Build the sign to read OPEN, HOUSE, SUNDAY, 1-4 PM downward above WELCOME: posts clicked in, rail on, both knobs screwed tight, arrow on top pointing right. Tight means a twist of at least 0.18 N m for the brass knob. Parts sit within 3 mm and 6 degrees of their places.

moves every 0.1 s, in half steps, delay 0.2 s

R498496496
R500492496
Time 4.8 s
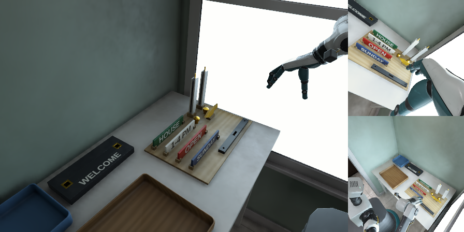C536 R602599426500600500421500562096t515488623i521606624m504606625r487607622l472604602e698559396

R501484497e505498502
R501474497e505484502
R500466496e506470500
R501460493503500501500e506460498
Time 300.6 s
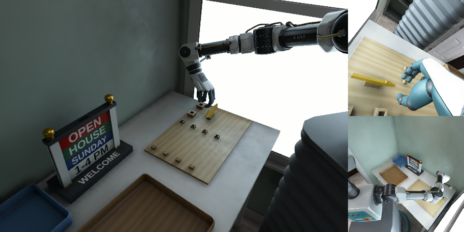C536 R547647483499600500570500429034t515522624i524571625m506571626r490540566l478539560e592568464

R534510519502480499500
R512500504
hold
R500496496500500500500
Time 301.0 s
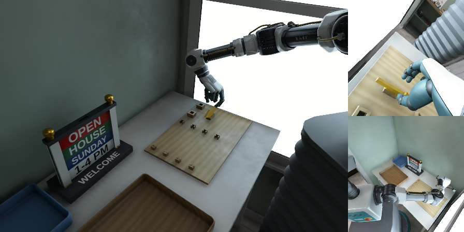C536 R554651488500600500581500442034t515522624i524571625m506571626r490540566l478539560e594569464

hold
hold
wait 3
R502494495
hold
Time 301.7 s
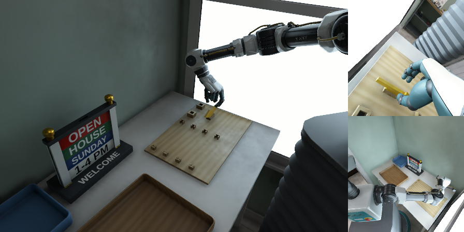C536 R554651488500600500581500442034t515522624i524571625m506571626r490540566l478539560e594569464

hold
hold
R503506497
R503520497500498500500
R503534497
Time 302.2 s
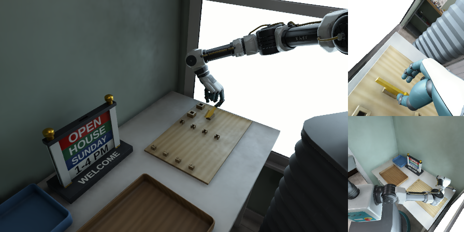C536 R554651488500600500581500442034t515522624i524571625m506571626r490540566l478539560e594570464

R500540496
R502534495
R502520495
R503506497
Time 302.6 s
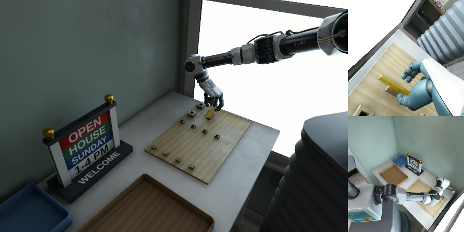C536 R554658488500600499582500443034t515522624i524571625m506571626r490540566l478539560e592578459

hold
hold
hold
R500496496t500504500i500496500m500494499
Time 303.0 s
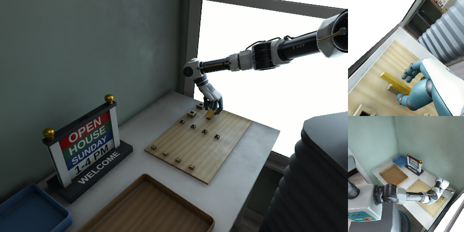C536 R554661488500600499582500443034t515522624i524571625m506571626r490540566l478539560e590581457

R500498496
Rt500504500m500494499
Rt500504500i500496500m500495500
Rm500496500
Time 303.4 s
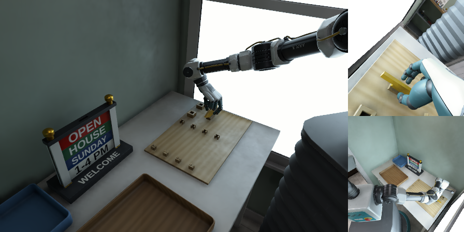C536 R554662488500600499582500443027t515525624i524568625m506566625r490540566l478539560e590581456

Rt500504500i500496500m500496500
R503494497t500504500i500496500m500495500
Rt500504500i500496500
Rt500504500i500496500m500496500
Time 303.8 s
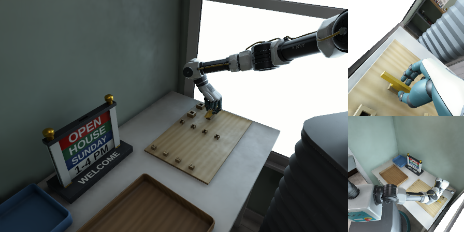C536 R554662488500600500582500443017t515530624i524563625m506560625r490540566l478539560e590581456

Rt500504500i500496500m500497500
Rt500504500i500496500
Rt500504500i500496500
Rt500507498i500497499m500497498
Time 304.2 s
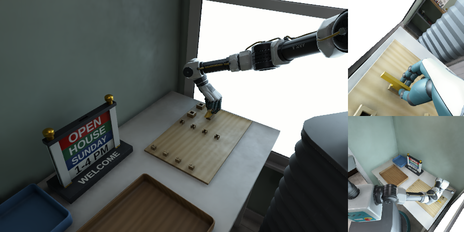C536 R554662488500600500582500443009t515534624i524559625m506557625r490540566l478539560e590581456

Rt503524490i498490496m499488494r500500498l501501498
Rt504531484i497486493m499484491r500500497l501499495
hold
Rt503528486
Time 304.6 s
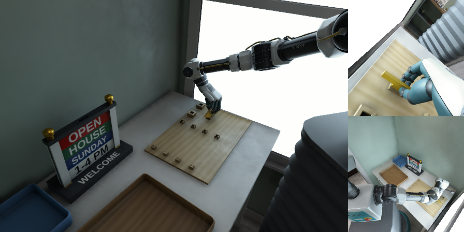C536 R554662488500600500582500443002t515538623i523556625m507556625r490540564l479539558e590581456

Rm496484492
hold
hold
hold
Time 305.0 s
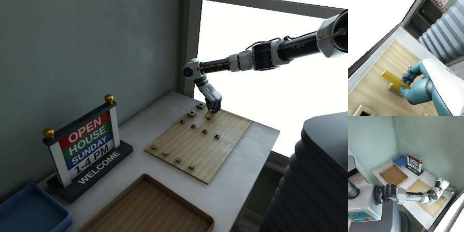C536 R554662488500600500582500443002t515539623i523556624m504555625r490540563l479538555e590581456

hold
hold
hold
R503478497
R500460496500502500500
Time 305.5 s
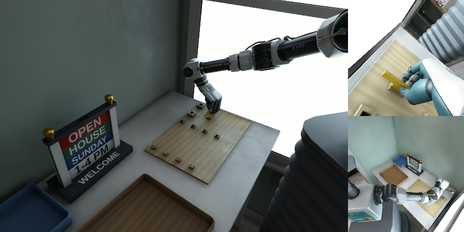C536 R554662488500600500582500443002t515538623i523556624m501555625r490540563l479538555e590581456

R487440488500512500500
R470430475500526500500
R447430461500544500500
R430436451500558500500
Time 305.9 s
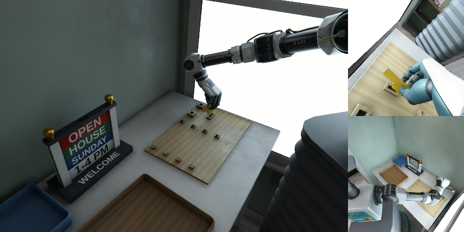C536 R552653487500600500579500438001t516538623i523557624m501553624r490540563l479538555e592575461

R422442448500562500500
R422446448498562501500
R421446446498564501500
R424448447501564502500
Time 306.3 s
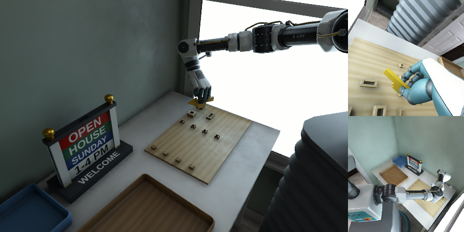C536 R535639476500600500542500409001t516538623i523557624m501553624r490540563l479538555e588566464

R424448447501564502500
R424450447500564500500
R422450448498564501500
R422452448499562503500
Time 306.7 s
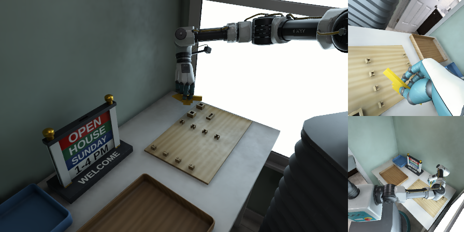C536 R518629465501600500496500400001t516538623i523557624m501553624r490540563l479538555e588559466

R422452448501562502500
R422452448501564502500
R422454448501564502500
R422454448501562502500
